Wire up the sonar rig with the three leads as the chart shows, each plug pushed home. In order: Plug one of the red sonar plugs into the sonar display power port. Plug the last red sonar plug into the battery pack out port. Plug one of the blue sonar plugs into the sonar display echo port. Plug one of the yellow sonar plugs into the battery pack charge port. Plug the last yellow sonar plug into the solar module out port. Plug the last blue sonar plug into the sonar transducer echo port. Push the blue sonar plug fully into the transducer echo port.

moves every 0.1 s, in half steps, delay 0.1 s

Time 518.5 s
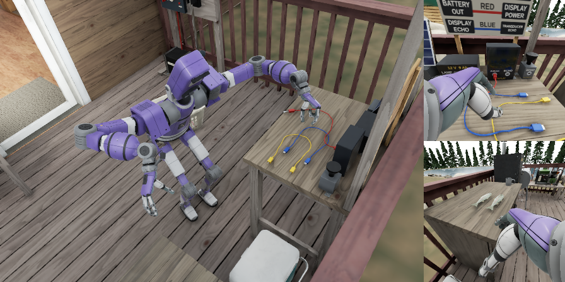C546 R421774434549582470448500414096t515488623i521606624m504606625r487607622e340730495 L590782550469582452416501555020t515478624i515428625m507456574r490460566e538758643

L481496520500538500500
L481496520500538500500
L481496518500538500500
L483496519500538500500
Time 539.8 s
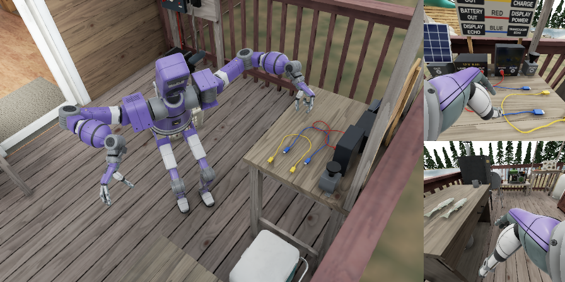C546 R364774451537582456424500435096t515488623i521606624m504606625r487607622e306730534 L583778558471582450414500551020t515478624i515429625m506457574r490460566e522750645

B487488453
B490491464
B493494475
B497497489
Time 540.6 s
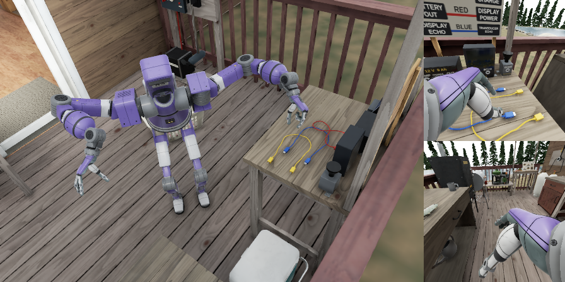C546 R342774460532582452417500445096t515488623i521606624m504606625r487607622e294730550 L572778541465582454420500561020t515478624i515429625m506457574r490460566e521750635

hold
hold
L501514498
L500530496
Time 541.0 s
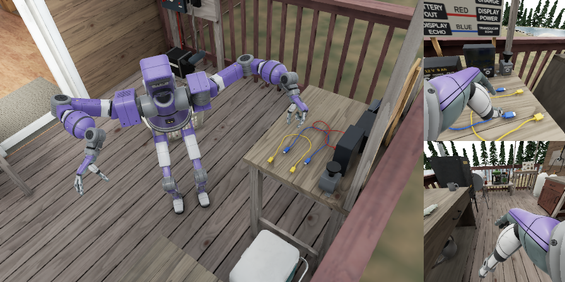C546 R342774460532582452417500445096t515488623i521606624m504606625r487607622e293730550 L572779541465582454420500561020t515478624i515429625m506457574r490460566e521750635

L499546493
L499556493500502500500
L499558493
L501554494
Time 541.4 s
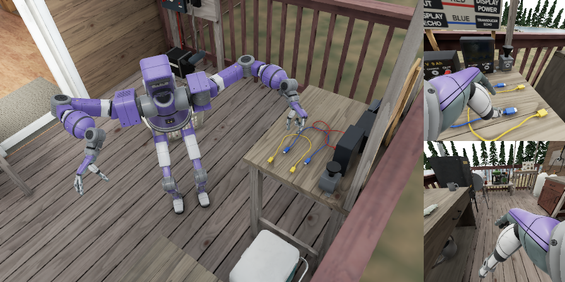C546 R342774460532582452417500445096t515488623i521606624m504606625r487607622e293730550 L572790540465582454421500561020t515478624i515429625m506457574r490460566e522752634

L500542496502500501500
L500530496
L499516497
L500506500
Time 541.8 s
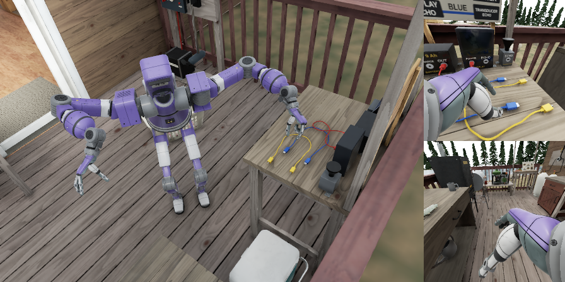C546 R342774460532582452417500445096t515488623i521606624m504606625r487607622e293730550 L572797539465582455421500561020t515478624i515429625m506457574r490460566e523753633

hold
hold
L493508491
L485520480
L478530471500502500500
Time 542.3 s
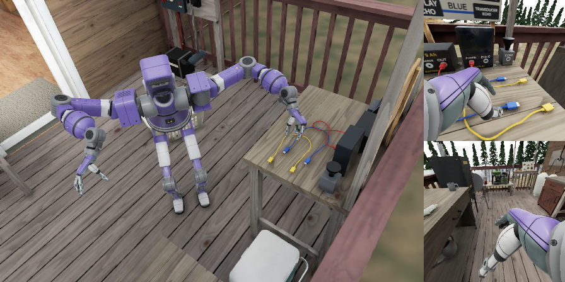C546 R342774460532582452417500445096t515488623i521606624m504606625r487607622e293730550 L571798537465582455421500561020t515478624i515429625m506457574r490460566e523752633

L475534467
L479536473
L483532479
L490524489
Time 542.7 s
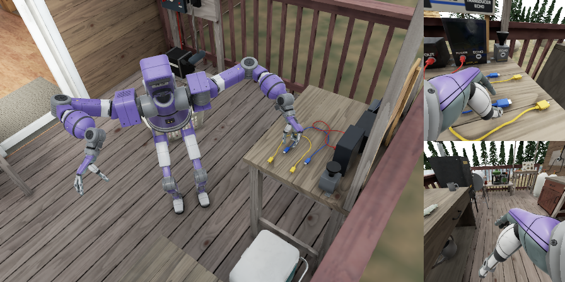C546 R342774460532582452417500445096t515488623i521606624m504606625r487607622e293730550 L566806531464582455422500562020t515478624i515429625m506457574r490460566e525752630

L496514494
L499508497
hold
hold
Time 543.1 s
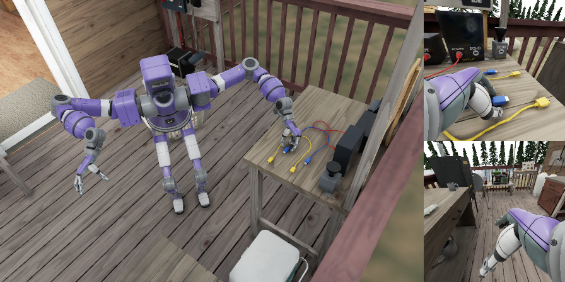C546 R342774460532582452417500445096t515488623i521606624m504606625r487607622e293730550 L565809530464582455421500562020t515478624i515429625m506457574r490460566e525753629

Lt500498500i500502500
Lt500496500i500504500
Lt500496500i500504500
Lt500496500i500504500
Lt500496500i500504500
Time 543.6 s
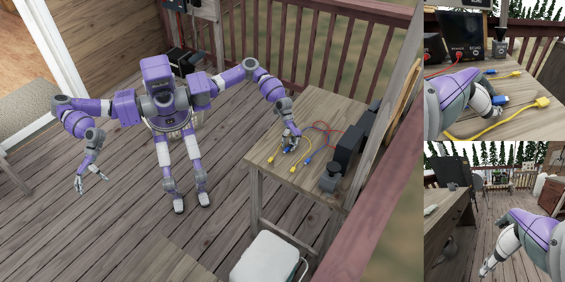C546 R342774460532582452417500445096t515488623i521606624m504606625r487607622e293730550 L565809530464582455421500562014t515474624i516433625m506457574r490460566e525753629

Lt500496500i500504500
Lt500496500i500505500
Lt500496500i500505500
Lt500496500i500505500
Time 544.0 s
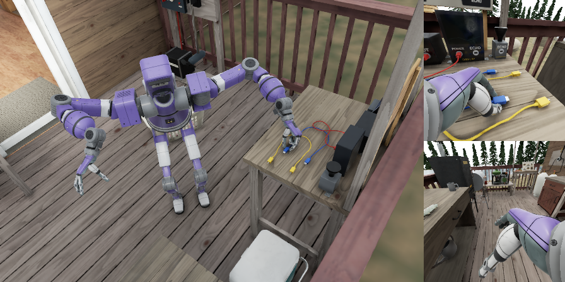C546 R342774460532582452417500445096t515488623i521606624m504606625r487607622e293730550 L565809530464582455421500562007t515469624i516438626m506457574r490460566e525753629

Lt500501500i500501500
Lt501488496i502513495m500500499r500500499
L500500500t503475490i505526489m500500497r500500497
Lt504465483i507533482
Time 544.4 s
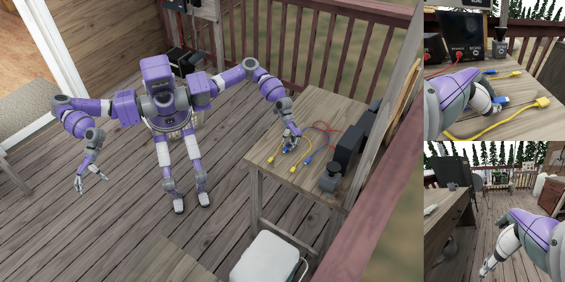C546 R342774460532582452417500445096t515488623i521606624m504606625r487607622e293730550 L565809530464582455421500562004t515468624i516440625m506456573r490460565e525753629

Lt504466484i507532483m500500497r500500497
Lm500500497r500500497
Lm500500497
Lm500500497r500500497
L500498500
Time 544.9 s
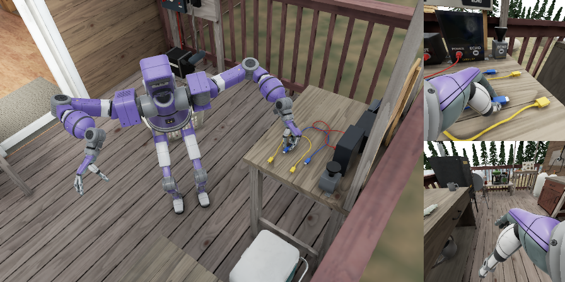C546 R342774460532582452417500445096t515488623i521606624m504606625r487607622e293730550 L565809530464582455421500562003t515467624i516440625m507456569r490460561e525753629

L500486500m500500497r500499497
L500470500
L503454499500496500500m500500497r500499498
L506446496500490500500
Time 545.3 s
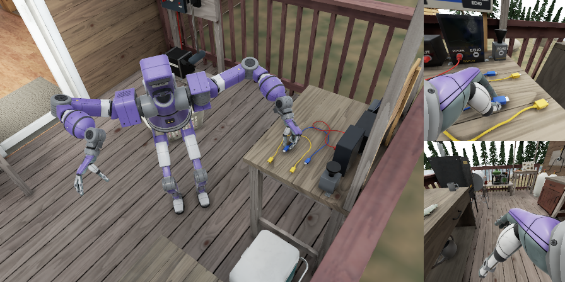C546 R342774460532582452417500445096t515488623i521606624m504606625r487607622e293730550 L565804530464582455421500562003t515467624i516440625m507456566r490459558e525751630

L514454493500482500500m500499498r500499499e497484501
L519470491500472500500e499482497
L523482488500466500500
L523490486500466500500
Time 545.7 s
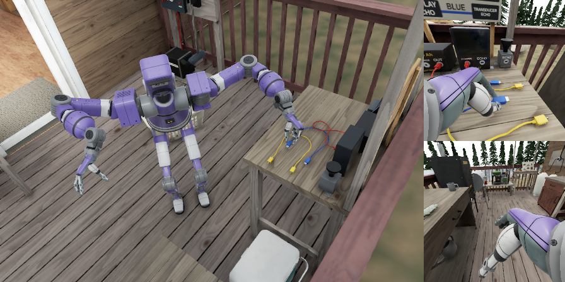C546 R342774460532582452417500445096t515488623i521606624m504606625r487607622e293730550 L569795528472582450412500548004t515467624i516440625m507455564r490458556e524747629

L523494486500466500500
L523496486500464500500
L523496486498462499500
L523496486498464499500
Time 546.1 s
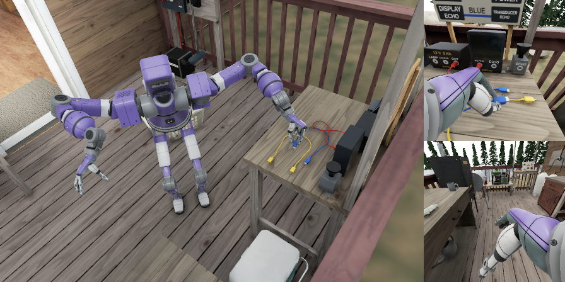C546 R342774460532582452417500445096t515488623i521606624m504606625r487607622e293730550 L574794525486582445403500524004t515467624i516440625m507455564r490457556e526745625

L525496487500464500500
L524496484500464500500
L524498484500464500500
L524500484500464500500
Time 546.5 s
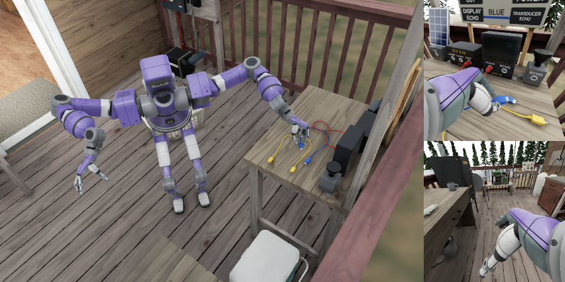C546 R342774460532582452417500445096t515488623i521606624m504606625r487607622e293730550 L580793522501582443400500497004t515467624i516440625m507455564r490457556e530748619

L524502484499464497500
L524504484499464497500
L524504484500464500500
L522506483502464501500
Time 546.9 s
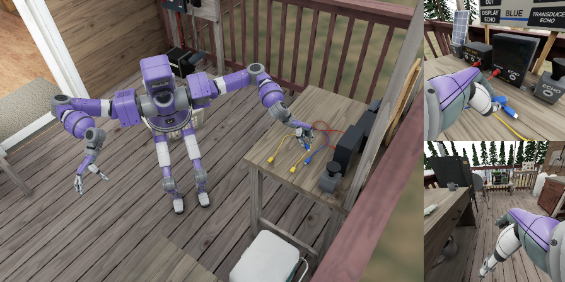C546 R342774460532582452417500445096t515488623i521606624m504606625r487607622e293730550 L586794519517581445405500470004t515467624i516440625m507455564r490457556e534754609

L522508483500466500500
L524508484501466498500
L524508484501464498500
L525508482500464500500
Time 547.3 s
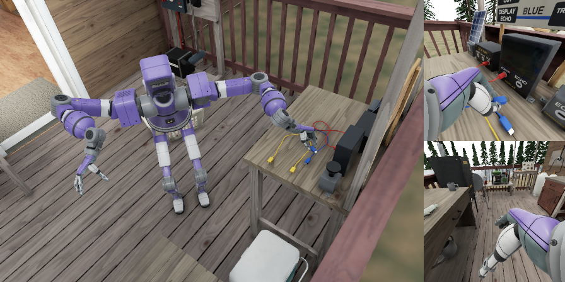C546 R342774460532582452417500445096t515488623i521606624m504606625r487607622e293730550 L592795516531582451415500447004t515467624i516440625m507455564r490457556e536761596

L525510482500464500500
L522510483501466498500
L523508482501470498500
L526508481501474498500
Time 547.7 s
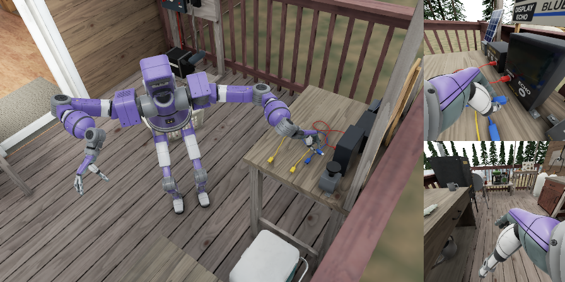C546 R342774460532582452417500445096t515488623i521606624m504606625r487607622e293730550 L598797512543582461432500426004t515467624i516440625m507455564r490457556e535767581

L529508478500480500500
L530508476500490500500e490502443
L526506481501496498500e491496459
L516504487
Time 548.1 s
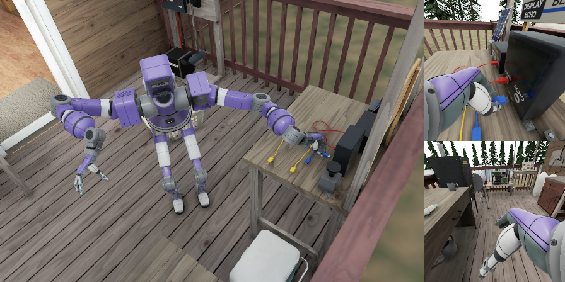C546 R342774460532582452417500445096t515488623i521606624m504606625r487607622e293730550 L604799508547582467442500419004t515467624i516440625m507455564r490457556e533768569

L507502494
hold
hold
hold
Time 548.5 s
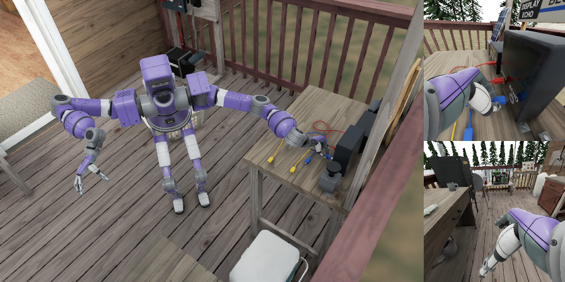C546 R342774460532582452417500445096t515488623i521606624m504606625r487607622e293730550 L605799506547582467442501418004t515467624i516440625m507455564r490457556e533768567

L503502499499504497500
L505502498499506497500
L508500497
L509500495
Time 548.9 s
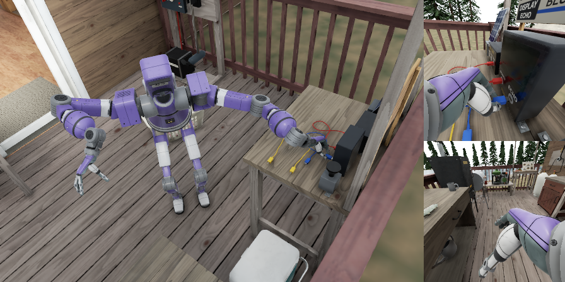C546 R342774460532582452417500445096t515488623i521606624m504606625r487607622e293730550 L607799506548581466440501420004t515467624i516440625m507455564r490457556e533768568

L508500492
L507500494
L507500494
L508500492
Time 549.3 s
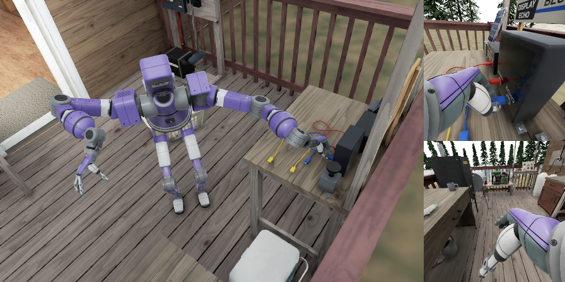C546 R341774461532582452417500445096t515488623i521606624m504606625r487607622e293730550 L608799505547581466440501420004t514466623i516440625m507455564r490457556e532768566

hold
hold
hold
L503502493499492497500t508464482i508536480m500500499r500499499
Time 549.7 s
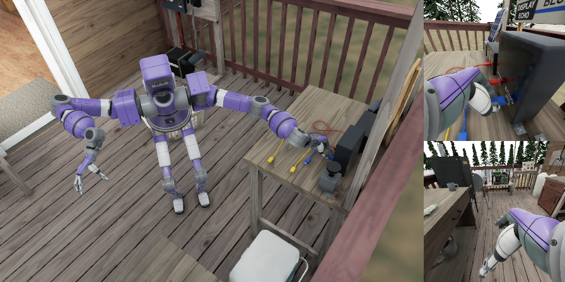C546 R341774461532582452417500445096t515488623i521606624m504606625r487607622e293730550 L608799505548581466440501420003t513466623i516440625m507455564r490457556e532768565

L503500488499482497500t508463481i508537479
L508502477498482499500
L514504471498488499500i508537478
L513504475
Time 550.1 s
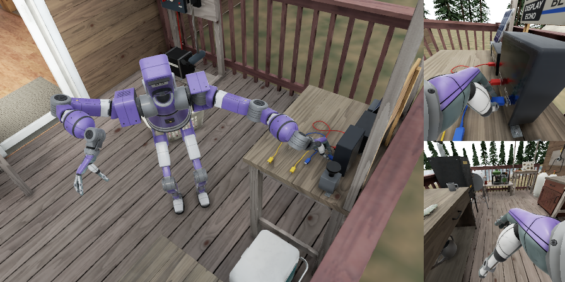C546 R341774461532582452417500445096t515488623i521606624m504606625r487607622e293730550 L609799503552581471451501413002t510463622i515438625m507455563r490457555e528767555

L507504483501500498500t509466483
hold
hold
L503502493500502500500t508475488i506532485
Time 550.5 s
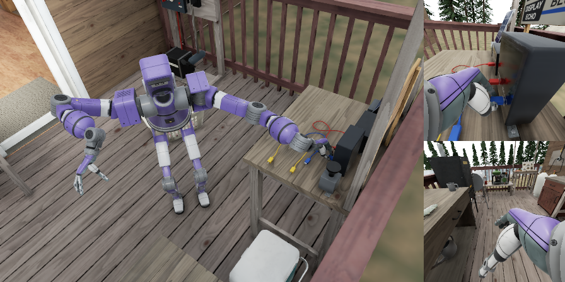C546 R341774461532582452417500445096t515488623i521606624m504606625r487607622e293730550 L609799502552581473452502412001t509462622i515437626m507455563r490457555e527767552

L501500498500500500500t503491497i502512497
L500500500t500501500i500499500
Lt500501500i500499500
Lt500501500i500499500
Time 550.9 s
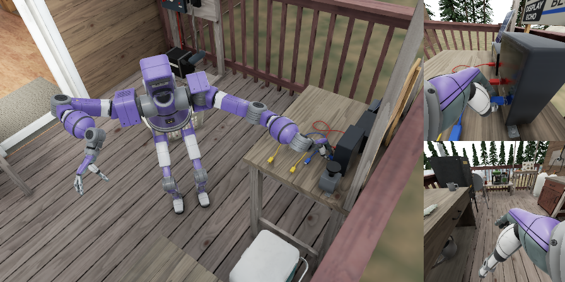C546 R341774460532582452417500445096t515488623i521606624m504606625r487607622e293730550 L609799503552581473452502412004t508465622i515435626m507455563r490457555e527767553

Lt500502500i500499500
Lt501507500i500495499m500500502r500501502
Lt504513501i500491499r500501505
Lt505510502i500494500m500502507r500501505
Lt504506502i500498500m500502508r500501505
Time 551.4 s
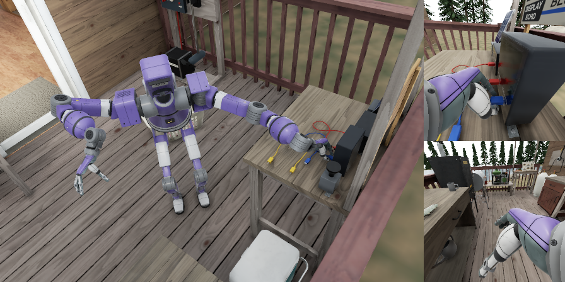C546 R342774460532582452417500445096t515488623i521606624m504606625r487607622e293730550 L609799503552581473452502412017t511474623i515428625m507455565r490458559e527767553

L497492503t503502501m499501507r500501505
L487478510i500502500m499499505r500501504
L476462516497502501500i500501500r500501503
L463452519497508501500r500501502
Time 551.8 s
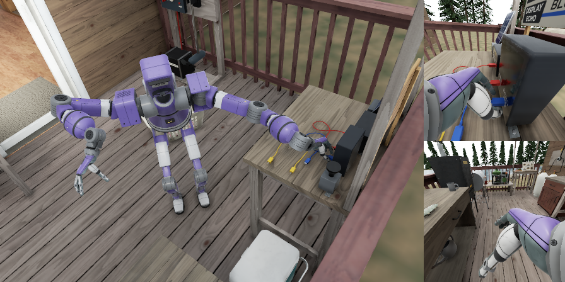C546 R342774460532582452417500445096t515488623i521606624m504606625r487607622e293730550 L607795504552581472451502413020t515477624i515428625m506457573r490459565e530767559

L450454515499516502500
L439466506499526502500
L434480498501534503500
L433488493501538503500e514488565
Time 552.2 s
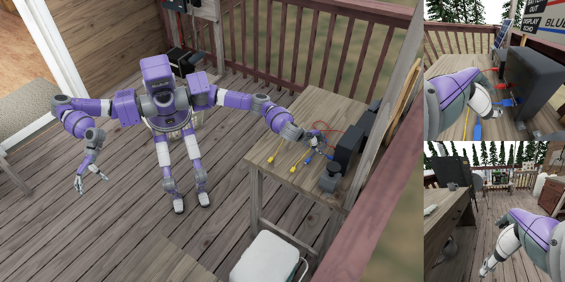C546 R342774460532582452417500445096t515488623i521606624m504606625r487607622e293730550 L596787506547580464439500421020t515477624i515428625m506456574r490460566e534766574

L435492489501538503500
L436494488501538503500
L438494488501536503500
L438494488499536502500
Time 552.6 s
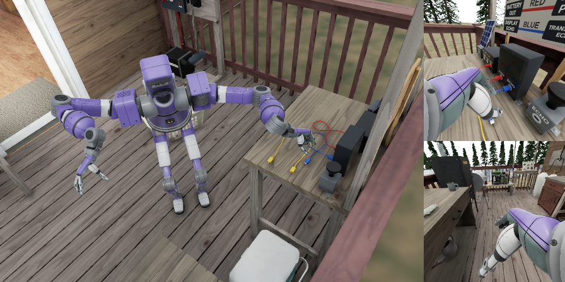C546 R341774460532582452417500445096t515488623i521606624m504606625r487607622e293730550 L581785504535581453420501440020t515477624i515428625m506456574r490460566e536763585

L438492488500538500500
L438492488502538501500
L438492488501538503500
L438492487499538502500
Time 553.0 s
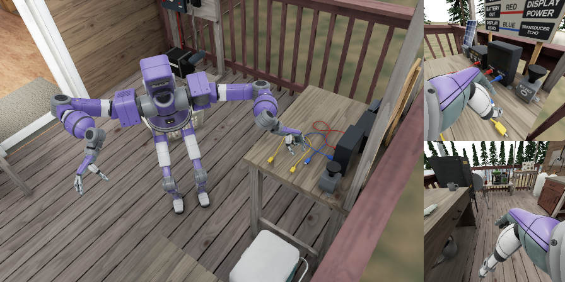C546 R342774460532582452417500445096t515488623i521606624m504606625r487607622e293730550 L567783501521581446406501465020t515477624i515428625m506456574r490460566e536761592

L438492487499538502500
L440492487502536501500
L440492487502536501500
L438492487500538500500
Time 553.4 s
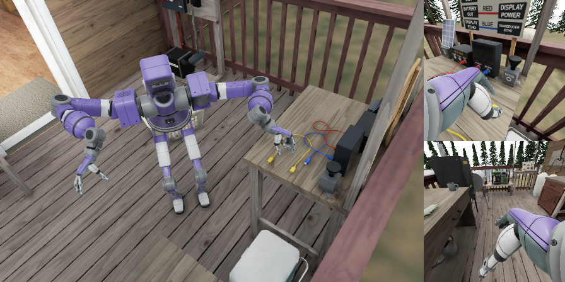C546 R342774460532582452417500445096t515488623i521606624m504606625r487607622e293730550 L553781498505582443400501492020t515477624i515428625m506456574r490460566e536759597

L438492487499536502500
L438492487499536502500
L436494486500538500500
L438492487500538500500
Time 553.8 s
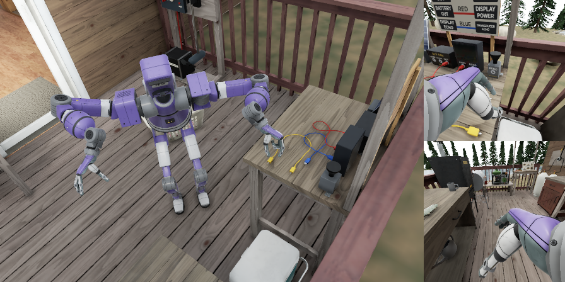C546 R342774460532582452417500445096t515488623i521606624m504606625r487607622e293730550 L538780495489582443402500519020t515477624i515428625m506456574r490460566e536758600

L442492488502534501500
L448494489502532501500
L458496491499526502500
L466496492499520502500
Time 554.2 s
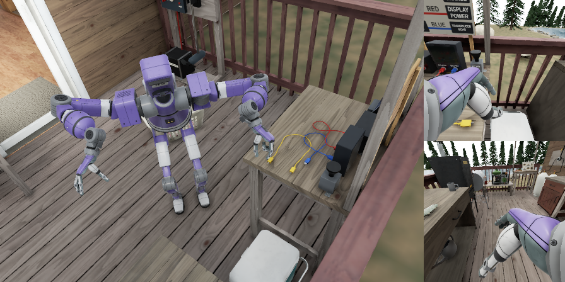C546 R342774460532582452417500445096t515488623i521606624m504606625r487607622e293730550 L526778493476582448410500543020t515477624i515428625m506456574r490460566e536758599

L478496495500512500500
L490498498500506500500
hold
hold
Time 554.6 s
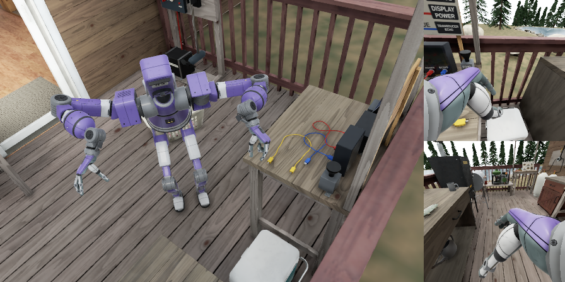C546 R342774460532582452417500445096t515488623i521606624m504606625r487607622e293730550 L522778492472582450413500550020t515477624i515428625m506456574r490460566e536758599

hold
B499502500
B495506500
L502500501 B490513499
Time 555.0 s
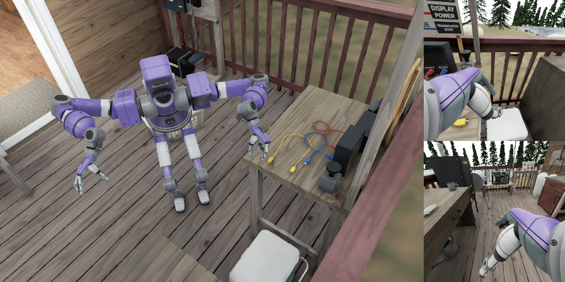C546 R342774461532582452417500445096t515488623i521606624m504606625r487607622e294730551 L522778493472582450413500550020t515477624i515428625m506456574r490460566e537758600

B485520499
B481525498
B477529498
B475533498
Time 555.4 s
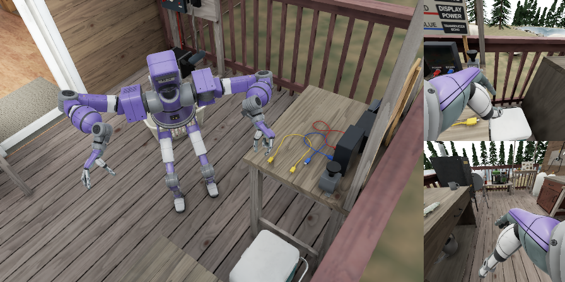C546 R350774471531582452416500445096t515488623i521606624m504606625r487607622e302730562 L530778502471582451414500550020t515477624i515428625m506456574r490460566e545758609

B474534498
B474534497
B476532497
B478529498
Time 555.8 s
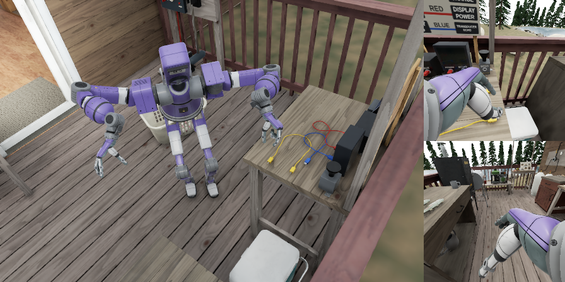C546 R361774487531582452416500446096t515488623i521606624m504606625r487607622e314730577 L541778516471582451414500551020t515477624i515428625m506456574r490460566e557758623

B481524499
B485519499
B490513499
B495506499
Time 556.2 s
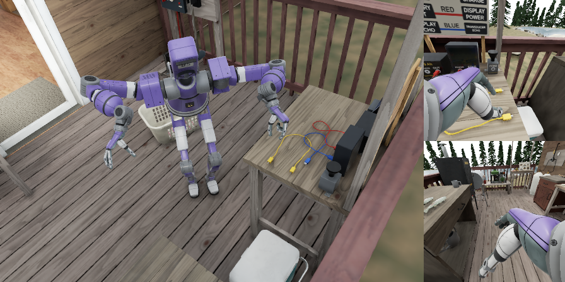C546 R367773496531582451416500446096t515488623i521606624m504606625r487607622e321730586 L548778525471582451414500551020t515477624i515428625m506456574r490460566e564758631

hold
hold
hold
hold
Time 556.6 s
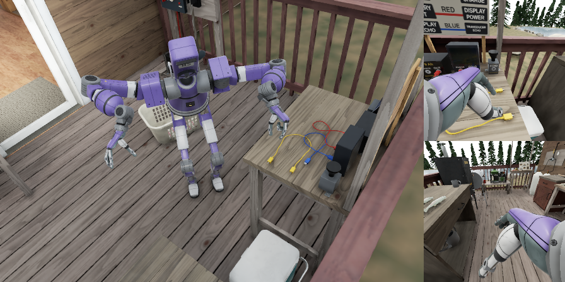C546 R367774496531582452416500446096t515488623i521606624m504606625r487607622e320730586 L548778524471582451414500551020t515477624i515428625m506456574r490460566e564758631

hold
hold
L500514500
L500530500
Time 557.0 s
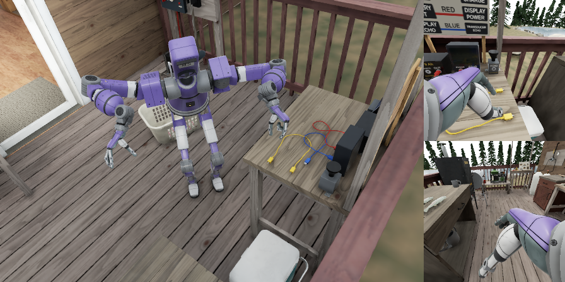C546 R367774496531582452416500446096t515488623i521606624m504606625r487607622e321730586 L548779524471582451414500551020t515477624i515428625m506456574r490460566e564758631

L500546500
L500556500
L499558502
L499552502
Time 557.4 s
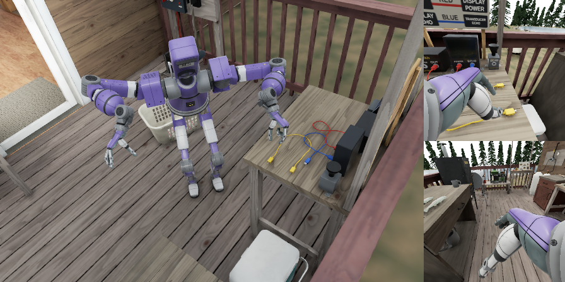C546 R367774496531582452416500446096t515488623i521606624m504606625r487607622e321730586 L548790524471582451414500551020t515477624i515428625m506456574r490460566e563758633

L500542500
L500530500
L500516500
hold
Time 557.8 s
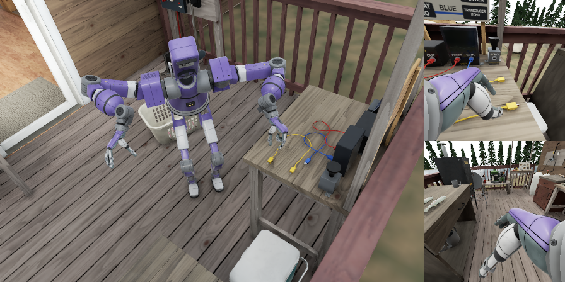C546 R367774496531582452416500446096t515488623i521606624m504606625r487607622e321730586 L548797524471582451414500551020t515477624i515428625m506456574r490460566e563758633

hold
L493510491
L487520479
L481530468
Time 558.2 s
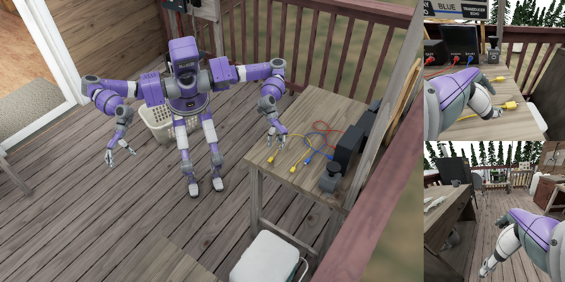C546 R367774496531582451416500446096t515488623i521606624m504606625r487607622e321730586 L546799522470582451414500551020t515477624i515428625m506456574r490460566e564760631

L480536465
L480536470
L485532478
L492524488
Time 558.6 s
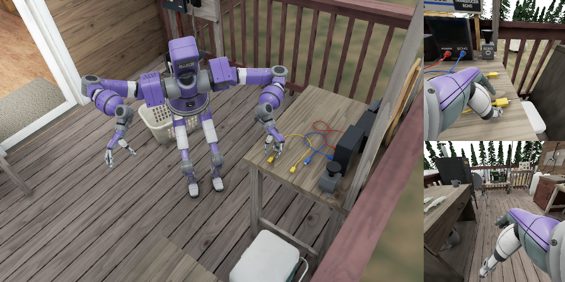C546 R367774496531582452416500446096t515488623i521606624m504606625r487607622e321730586 L543806516471582451414500551020t515477624i515428625m506456574r490460566e564767623

L496516494
L499508497
hold
hold
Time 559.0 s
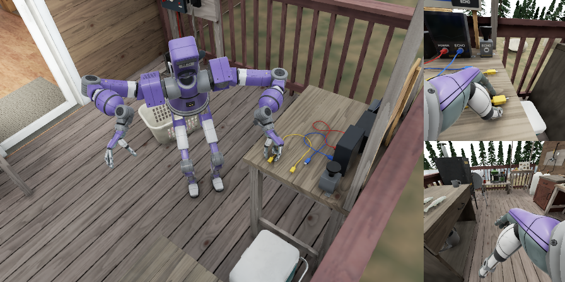C546 R367774496531582452416500446096t515488623i521606624m504606625r487607622e321730586 L542809515471582451414500551020t515477624i515428625m506456574r490460566e564768622

Lt500498500i500503500
Lt500496500i500505500
hold
Lt500496500i500505500
Lt500497500i500505500
Lt500497500i500505500
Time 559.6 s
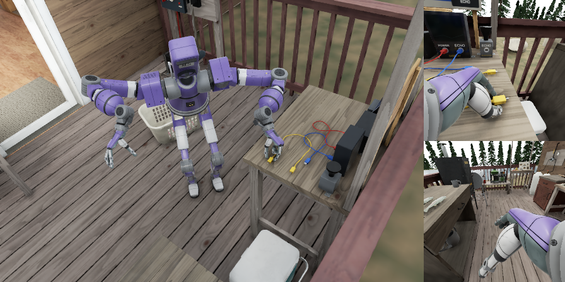C546 R367774496531582452416500446096t515488623i521606624m504606625r487607622e321730586 L542809515471582451414500551013t515473624i516434626m506456574r490460566e564768622

Lt500497500i500505500
Lt500496500i500506500
Lt500496500i500506500
Lt500499500i500502499
